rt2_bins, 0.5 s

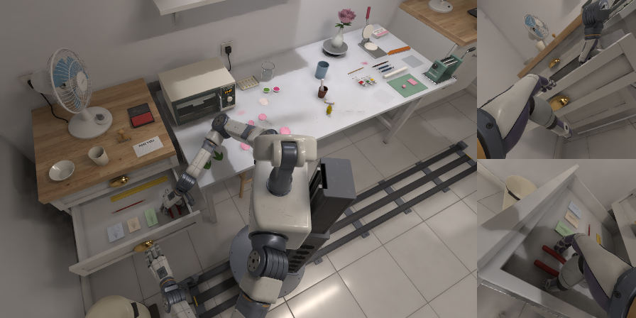R 520 -104 607, 2 -2 -100, 84 54 1, 72, tips 15 3 124, 24 89 126, 6 90 125, -10 40 66, -21 39 59. L 502 155 676, 38 -49 -79, -49 62 -62, 96, tips 15 12 123, 21 -106 124, 4 -106 125, -13 -107 122, -28 -104 102. Base. Camera 144 411 1898, 5 -55 -83, -100 -9 1

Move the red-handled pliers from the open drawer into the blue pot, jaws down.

0 128 128 131 128 128 128 91 128 133 128 128 124 128 129 123 128 128 128 128 128 128 128 128 128 128 128 128 128 0 128 128 128 128 128 128 128 128 128 128 128 128 128 128 128 128 128 128
